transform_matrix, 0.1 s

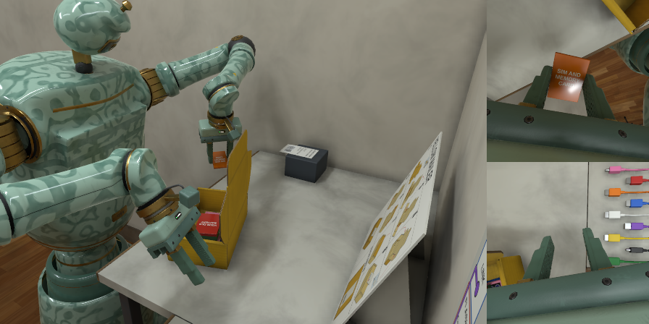R 536 -202 896, 56 4 -83, 10 -100 2, 40. L 372 202 910, -14 20 -97, -80 -60 -1, 43. Base. Camera 786 -617 1335, -35 83 -43, 92 39 1
right matrix: 0.822 0.097 0.561 0.536 0.093 -0.995 0.036 -0.202 0.562 0.023 -0.827 0.896; gripper: 0.040
left matrix: 0.581 -0.802 -0.137 0.372 -0.778 -0.597 0.195 0.202 -0.238 -0.007 -0.971 0.910; gripper: 0.043
base: 0.000 0.000 0.000

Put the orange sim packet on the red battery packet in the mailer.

right matrix: 0.822 0.097 0.561 0.536 0.093 -0.995 0.036 -0.202 0.562 0.022 -0.827 0.896
left matrix: 0.490 -0.869 -0.073 0.375 -0.862 -0.495 0.107 0.139 -0.129 0.011 -0.992 0.904; gripper: 0.038
